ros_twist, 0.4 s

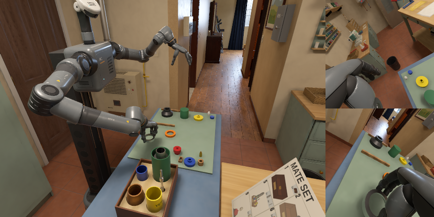R 401 -222 74, 1 1 -100, 49 87 2, 56, tips 16 9 124, 27 82 125, 6 82 125, -13 40 63. L 567 215 376, 0 0 -100, -100 0 0, 96, tips 17 13 122, 29 -106 123, 6 -107 125, -18 -107 121. Base. Camera 589 -1010 663, -12 88 -46, 99 11 -4

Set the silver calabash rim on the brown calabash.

right_twist: {linear: {x: 0.009, y: -0.234, z: 0.139}, angular: {x: -0.02, y: 0.01, z: 0.23}}
right_gripper: {position: 0.041}
right_thumb: {thumb_x: 0.000, thumb_y: 0.000, thumb_z: 0.000}
right_index: {index_x: 0.000, index_y: 0.000, index_z: 0.000}
right_middle: {middle_x: 0.000, middle_y: 0.000, middle_z: 0.000}
right_ring: {ring_x: 0.000, ring_y: 0.000, ring_z: -0.007}
left_twist: {linear: {x: 0.000, y: 0.000, z: 0.000}, angular: {x: 0.00, y: 0.00, z: 0.00}}
left_gripper: {position: 0.096}
left_thumb: {thumb_x: 0.000, thumb_y: 0.000, thumb_z: 0.000}
left_index: {index_x: 0.000, index_y: 0.000, index_z: 0.000}
left_middle: {middle_x: 0.000, middle_y: 0.000, middle_z: 0.000}
left_ring: {ring_x: 0.000, ring_y: 0.000, ring_z: 0.000}
cmd_vel: {linear: {x: 0.000, y: 0.000}, angular: {z: 0.000}}
